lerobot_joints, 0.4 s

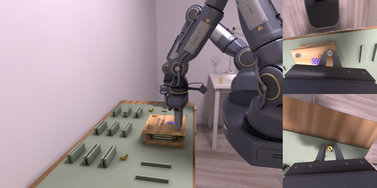R joints 14 43 -17 101 -13 30 -124, 433 -379 842, 0 0 -100, -94 -33 0, 29. L joints -62 50 -44 121 27 32 -10, 347 58 917, 0 0 -100, 21 98 0, 18. Torso joints 573. Base. Camera 299 776 1252, 25 -93 -28, -97 -24 -5
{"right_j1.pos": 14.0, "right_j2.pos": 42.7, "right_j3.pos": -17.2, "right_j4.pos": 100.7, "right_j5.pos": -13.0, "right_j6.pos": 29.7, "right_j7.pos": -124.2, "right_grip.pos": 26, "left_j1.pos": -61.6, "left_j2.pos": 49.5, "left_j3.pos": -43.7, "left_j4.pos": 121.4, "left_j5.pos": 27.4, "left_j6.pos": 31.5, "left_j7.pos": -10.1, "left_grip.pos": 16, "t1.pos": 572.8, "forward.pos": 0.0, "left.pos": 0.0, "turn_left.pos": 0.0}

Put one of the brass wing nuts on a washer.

{"right_j1.pos": 14.1, "right_j2.pos": 43.2, "right_j3.pos": -17.1, "right_j4.pos": 100.5, "right_j5.pos": -13.0, "right_j6.pos": 29.4, "right_j7.pos": -124.1, "right_grip.pos": 26, "left_j1.pos": -60.6, "left_j2.pos": 50.3, "left_j3.pos": -42.7, "left_j4.pos": 121.4, "left_j5.pos": 28.0, "left_j6.pos": 30.3, "left_j7.pos": -10.6, "left_grip.pos": 0, "t1.pos": 572.6, "forward.pos": 0.0, "left.pos": 0.0, "turn_left.pos": 0.0}
